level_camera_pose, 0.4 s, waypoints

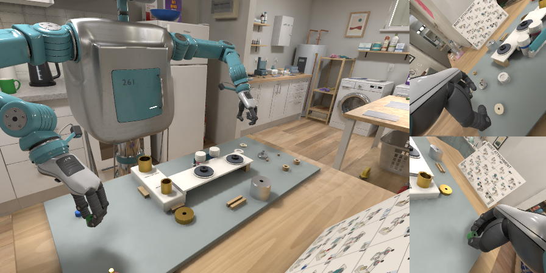R -221 344 365, 3 100 -2, 88 -4 -48, 14, tips 16 33 125, 24 62 125, 7 62 126. L 192 314 907, 0 100 -1, -50 1 86, 26, tips 16 -19 106, 16 -75 108, 6 -44 74. Base. Camera 436, 2 39 92, 100 -5 0
R445586341503600498588496452014t500500500i500500500m500500500 L548579477500600499450501586026t500500500i500500500m500500500 B500500500

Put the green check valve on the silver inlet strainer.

R470577370504600499590496456001t501511497i499494498m500495498 Lm500500499
